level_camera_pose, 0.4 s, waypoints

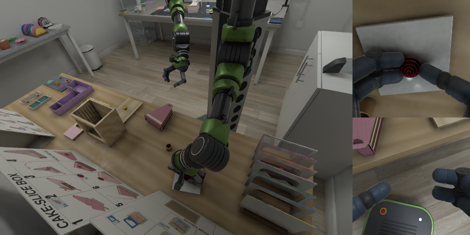R -85 502 700, -56 71 -42, -67 -10 73, 46, tips 0 -32 130, 12 31 131, -12 31 130. L -21 580 227, 0 100 0, -91 0 41, 16, tips 0 17 129, 12 -16 130, -12 -16 131. Base. Camera 593, -8 74 67, 99 10 0
R479626425444571458433490573046t500500500i500500500m500500500 L495645307500600500409500541016t500500500i500500500m500500500 B500500500

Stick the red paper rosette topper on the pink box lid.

L495645307500600500409500541001t500497499i500503499m500503499
